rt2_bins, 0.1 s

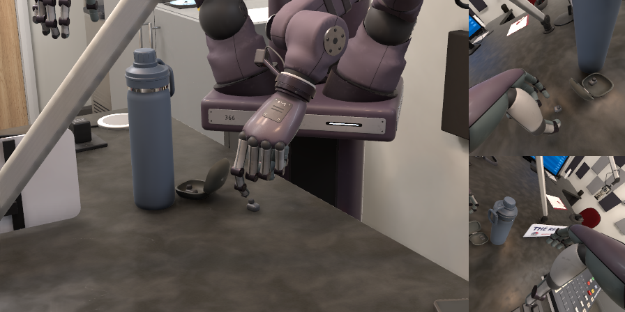R 601 -308 1039, 0 0 -100, 100 0 0, 114, tips 15 -24 137, 21 109 141, 4 109 141, -13 110 136, -28 111 118. L 708 35 813, -15 -12 -98, -91 39 9, 32, tips 15 -8 140, 15 -75 140, 7 -35 80, -9 -32 70, -22 -31 63. Camera 1846 297 1284, -91 -24 -34, -25 97 -2

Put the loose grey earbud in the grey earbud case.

0 128 128 128 128 128 128 0 128 128 128 128 128 128 128 128 128 128 128 128 128 128 128 128 128 127 128 128 128 182 128 128 128 128 128 128 128 128 128 128 128 128 128 128 128
